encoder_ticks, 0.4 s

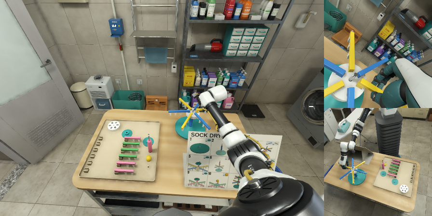R joints 22 42 71 25 -63 23, 504 -596 190, 0 0 -100, 84 -55 1, 6, tips 14 35 124, 23 56 126, 6 56 125, -10 43 56, -22 42 51. Torso joints 440. Base. Head -30 42. Camera 64 -48 790, 64 -37 -67, -50 -87 0
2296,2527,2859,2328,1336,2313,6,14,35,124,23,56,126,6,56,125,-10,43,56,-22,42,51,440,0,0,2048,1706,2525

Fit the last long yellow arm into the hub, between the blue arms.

2298,2524,2853,2326,1340,2310,0,17,59,115,21,42,121,5,45,119,-10,43,56,-22,42,51,440,0,0,2048,1707,2525
